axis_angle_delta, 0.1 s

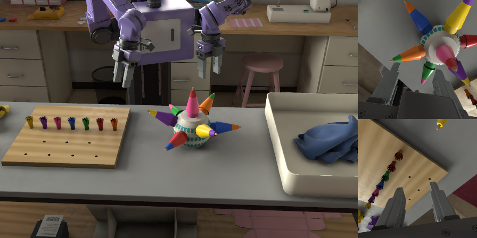R 525 -239 254, 8 -25 -96, 90 44 -4, 42. L 572 72 269, -1 1 -100, 34 -94 -1, 58. Base. Camera 1866 -440 940, -81 25 -53, 29 96 0

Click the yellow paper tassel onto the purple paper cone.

right position: -2.5 -6.5 -2.2; rotation: -0.09 -0.03 -1.00 12.1
left position: 2.1 -5.4 -0.4; rotation: -0.02 -0.14 0.99 3.5
base: 0.0 0.0 0.0
